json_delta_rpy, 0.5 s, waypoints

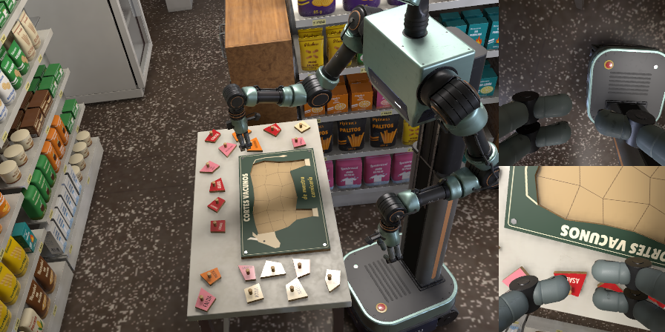R 535 -324 1031, 0 0 -100, 0 100 0, 15, tips 0 -17 129, 12 15 130, -12 15 130. L 248 257 899, 0 0 -100, 0 -100 0, 16, tips 0 18 128, 12 -15 130, -12 -15 130. Base. Camera 851 1121 2375, -16 -69 -70, -93 33 -12

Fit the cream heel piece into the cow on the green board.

{"right": {"position": {"x": -152.8, "y": -106.5, "z": -88.2}, "rotation": {"roll": 0.0, "pitch": 0.2, "yaw": 0.0}, "grip": 0.14, "thumb": {"thumb_x": 0.0, "thumb_y": -1.0, "thumb_z": 1.0}, "index": {"index_x": 0.0, "index_y": 2.0, "index_z": 0.9}, "middle": {"middle_x": 0.0, "middle_y": 2.0, "middle_z": 0.9}}, "left": {"position": {"x": -0.1, "y": -0.3, "z": 0.1}, "grip": 0.14, "thumb": {"thumb_x": 0.0, "thumb_y": 0.1, "thumb_z": 1.1}, "index": {"index_x": 0.0, "index_y": -2.0, "index_z": 0.9}, "middle": {"middle_x": 0.0, "middle_y": -2.0, "middle_z": 0.9}}, "base": {"forward": -0.1, "left": -0.2, "turn_left": 0.0}}
